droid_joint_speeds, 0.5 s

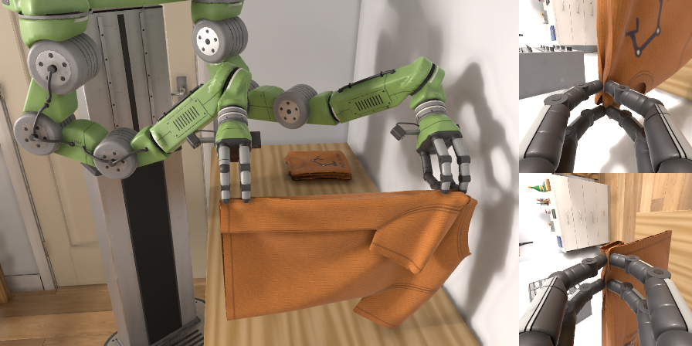R joints -45 -28 86 71 73 136 2, 485 -71 1145, 64 -47 -61, -49 36 -80, 1, tips 18 -5 146, 18 12 146, -18 8 146, -18 -8 147. L joints 20 19 62 36 72 -100 -17, 727 255 1147, 64 -47 -61, -49 36 -79, 0, tips 18 5 147, 18 -11 148, -18 -6 147, -18 8 147. Torso joints 755. Base. Camera 1032 -485 1554, -67 58 -46, 65 76 0

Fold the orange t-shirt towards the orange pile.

[-0.21, -0.09, -0.02, 0.01, -0.18, 0.27, 0.00, 1.00, 0.000, 0.000, 0.000, 0.000, 0.000, 0.000, 0.000, 0.000, 0.000, 0.000, 0.000, 0.000, 0.12, -0.25, 0.12, 0.12, 0.07, -0.17, 0.00, 1.00, 0.000, 0.000, 0.000, 0.000, 0.000, 0.000, 0.000, 0.000, 0.000, 0.000, 0.000, 0.000, 0.007, 0.000, 0.000, 0.000]
